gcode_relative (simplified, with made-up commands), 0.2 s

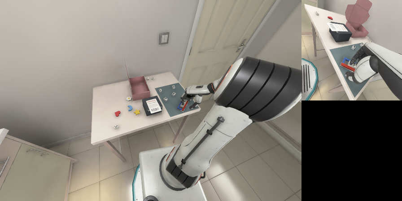R 420 -207 45, -6 12 -99, 72 69 4, 22, tips 21 35 176, 22 96 177, 9 61 106, -14 57 94, -31 55 85. Base. Camera 15 142 634, 64 -12 -76, -18 -98 0

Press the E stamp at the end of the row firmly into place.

G91 G1 X0.4 Y0.1 Z3.8 A0.0 B0.0 C0.0 S24.1
